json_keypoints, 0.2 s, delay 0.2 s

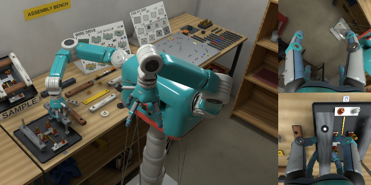R 394 -378 119, -1 9 -100, 71 -70 -7, 48, tips 0 -30 122, 31 0 122, 0 31 122, -30 0 122. L 433 236 576, 1 0 -100, 0 -100 0, 126, tips 0 73 123, 73 0 123, 0 -73 123, -73 0 123. Base. Camera 1003 702 1240, -59 -52 -62, -69 72 6
{"right": {"points": [394.3, -389.0, 239.0, 369.6, -353.9, 121.9, 417.6, -401.4, 117.1], "thumb": [0.0, -29.8, 122.2], "index": [31.1, 0.0, 122.1], "middle": [0.0, 31.2, 122.4], "ring": [-29.7, 0.0, 122.4]}, "left": {"points": [432.7, 236.4, 696.1, 433.3, 163.1, 576.2, 433.2, 309.2, 575.9], "thumb": [0.0, 72.7, 123.1], "index": [72.8, 0.0, 123.1], "middle": [0.0, -72.8, 123.1], "ring": [-72.8, 0.0, 123.1]}, "base": [0.0, 0.0, 0.000]}

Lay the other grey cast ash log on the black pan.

{"right": {"points": [394.1, -388.1, 191.1, 374.8, -358.4, 73.4, 412.3, -395.6, 69.8], "thumb": [0.0, -9.3, 113.6], "index": [1.1, 2.0, 108.1], "middle": [0.0, -0.2, 107.7], "ring": [0.3, 2.0, 108.4]}, "left": {"points": [432.7, 236.5, 696.1, 433.3, 163.2, 576.2, 433.2, 309.3, 575.9]}}
